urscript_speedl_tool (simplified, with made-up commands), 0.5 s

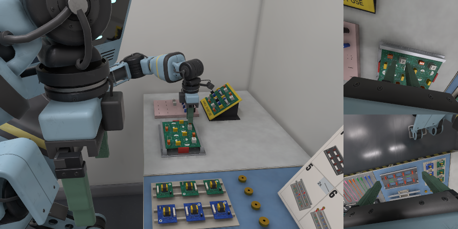R -99 224 250, 0 100 0, -10 0 100, 110. L 77 495 909, 1 100 0, 9 0 -100, 25. Base. Camera 570, 0 47 88, 100 -1 0

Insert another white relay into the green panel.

right: speedl(in_tool([0.000, 0.000, 0.000, 0.00, 0.00, 0.00]), a=5)
right: rq_move(0)
left: speedl(in_tool([-0.030, -0.212, -0.005, 0.00, 0.00, 0.00]), a=5)
left: rq_move(185)
set_base([0.000, 0.000, 0.000])
